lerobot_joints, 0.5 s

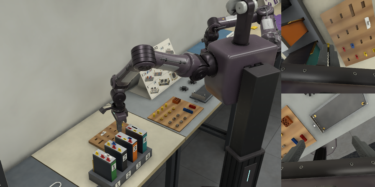R joints 112 36 -115 104 -74 14 156, 475 -158 238, 0 0 -100, 0 -100 0, 110. L joints 16 117 -61 112 -41 9 5, 247 545 132, 0 0 -100, 100 -6 0, 3. Torso joints 846. Base. Camera -1051 1032 1221, 77 -36 -53, -42 -91 0
{"right_j1.pos": 111.5, "right_j2.pos": 36.1, "right_j3.pos": -115.1, "right_j4.pos": 103.8, "right_j5.pos": -74.2, "right_j6.pos": 13.9, "right_j7.pos": 155.9, "right_grip.pos": 100, "left_j1.pos": 15.9, "left_j2.pos": 116.7, "left_j3.pos": -61.5, "left_j4.pos": 111.9, "left_j5.pos": -41.1, "left_j6.pos": 9.4, "left_j7.pos": 4.7, "left_grip.pos": 3, "t1.pos": 845.8, "forward.pos": 0.0, "left.pos": 0.0, "turn_left.pos": 0.0}

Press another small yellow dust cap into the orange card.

{"right_j1.pos": 111.5, "right_j2.pos": 36.0, "right_j3.pos": -115.1, "right_j4.pos": 103.7, "right_j5.pos": -74.2, "right_j6.pos": 13.9, "right_j7.pos": 155.9, "right_grip.pos": 100, "left_j1.pos": 16.8, "left_j2.pos": 136.1, "left_j3.pos": -70.6, "left_j4.pos": 120.7, "left_j5.pos": -31.5, "left_j6.pos": 19.0, "left_j7.pos": -33.3, "left_grip.pos": 0, "t1.pos": 846.5, "forward.pos": -0.1, "left.pos": 0.1, "turn_left.pos": 0.0}
